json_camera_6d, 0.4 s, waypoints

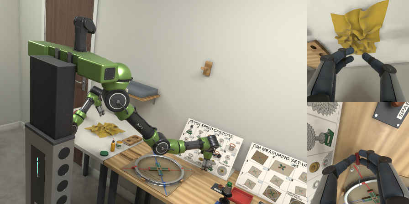R 334 436 1617, -15 94 31, -19 28 -94, 5, tips 0 -12 145, 12 10 146, -12 10 146. L -421 91 1962, 16 84 51, -58 -34 74, 18, tips 0 18 145, 12 -17 147, -12 -17 147. Base. Camera 914, 16 -94 -31
{"right": {"position": [0.334, 0.436, 1.617], "rotation": [0.969, 0.200, -0.142, -0.195, 0.280, -0.940], "gripper": 0.005, "thumb": [0.000, -0.012, 0.145], "index": [0.012, 0.010, 0.146], "middle": [-0.012, 0.010, 0.146]}, "left": {"position": [-0.421, 0.091, 1.962], "rotation": [-0.802, 0.413, -0.432, -0.576, -0.345, 0.741], "gripper": 0.018, "thumb": [0.000, 0.018, 0.145], "index": [0.012, -0.017, 0.147], "middle": [-0.012, -0.017, 0.147]}, "base": [0.000, 0.000, 0.000]}

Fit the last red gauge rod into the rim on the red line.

{"right": {"position": [0.330, 0.465, 1.616], "rotation": [0.983, 0.154, -0.105, -0.146, 0.285, -0.947], "gripper": 0.000, "thumb": [0.000, -0.005, 0.142], "index": [0.012, 0.003, 0.144], "middle": [-0.012, 0.003, 0.144]}, "left": {"position": [-0.421, 0.091, 1.962], "rotation": [-0.802, 0.413, -0.432, -0.577, -0.344, 0.741], "gripper": 0.018, "thumb": [0.000, 0.018, 0.145], "index": [0.012, -0.016, 0.147], "middle": [-0.012, -0.017, 0.146]}, "base": [0.000, 0.000, 0.000]}
